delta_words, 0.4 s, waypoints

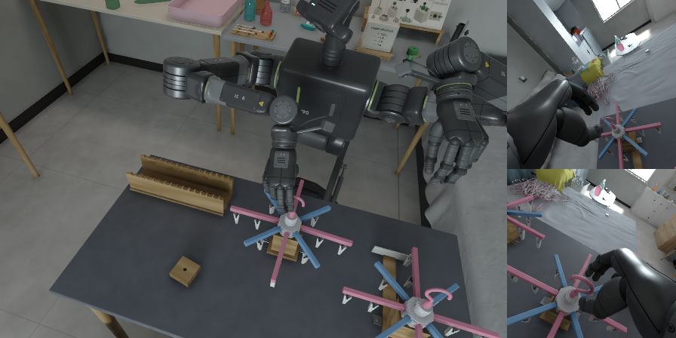R 128 646 501, 20 97 -12, -27 -7 -96, 37, tips 15 21 124, 24 72 125, 6 73 125, -10 41 66, -21 39 59. L 378 441 421, -7 94 -34, 0 34 94, 23, tips 15 -27 125, 24 -65 126, 7 -66 125, -10 -40 66, -22 -39 59. Base. Camera 861, 4 73 68, 100 -6 0

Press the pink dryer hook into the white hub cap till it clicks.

R left 10 up 80 away 50 tipaway 0 open 1t500500500i500500500m500500500r500500500l500500500 L near 1 open 1t500500500i500500500m500500500r500500500l500500499 B500500500
